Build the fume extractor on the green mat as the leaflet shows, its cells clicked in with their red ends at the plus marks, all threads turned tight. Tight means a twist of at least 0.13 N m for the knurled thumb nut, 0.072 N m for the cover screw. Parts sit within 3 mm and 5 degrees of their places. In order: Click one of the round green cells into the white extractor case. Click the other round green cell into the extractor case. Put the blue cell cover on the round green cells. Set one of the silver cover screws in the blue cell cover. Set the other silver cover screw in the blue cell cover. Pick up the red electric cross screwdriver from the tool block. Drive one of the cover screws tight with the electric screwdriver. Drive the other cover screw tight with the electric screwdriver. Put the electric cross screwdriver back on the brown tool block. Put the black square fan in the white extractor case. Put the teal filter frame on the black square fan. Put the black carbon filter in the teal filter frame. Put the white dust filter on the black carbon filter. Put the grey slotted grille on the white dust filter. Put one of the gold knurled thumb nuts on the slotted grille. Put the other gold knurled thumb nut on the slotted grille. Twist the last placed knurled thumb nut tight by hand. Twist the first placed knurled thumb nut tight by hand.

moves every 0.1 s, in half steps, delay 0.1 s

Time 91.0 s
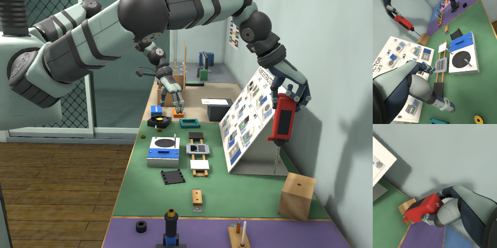C521 R566558424499600502597501474035t515513605i519561605m507561605r492536546e481507403 L488595527500600499431500573081t513511603i520411604m505411605r491466555e410512559

R555488469498540498500e530528621 L496498500
R536490482498528496500
R517490494
R502492500500504498500
hold
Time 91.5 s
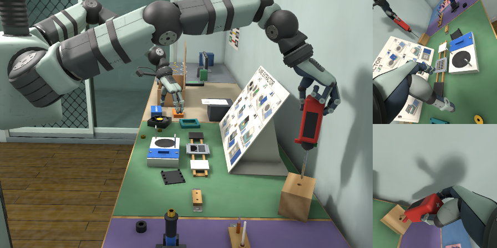C521 R576557420501600501589500454035t515513605i519561605m507561605r492536546e486512422 L488595527500600499431500573081t513511603i520411604m505411605r491466555e410512559

hold
hold
R492498501
hold
hold
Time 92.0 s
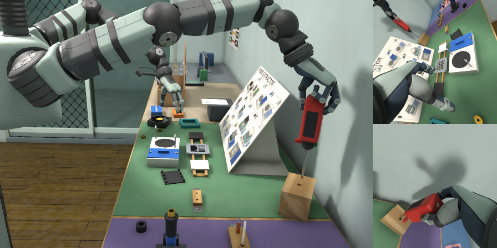C521 R576557420501600501589500454035t515513605i519561605m507561605r492536546e486512422 L488594527500600499431500573081t513511603i520411604m505411605r491466555e410512559

Rt503545480
hold
hold
hold
hold
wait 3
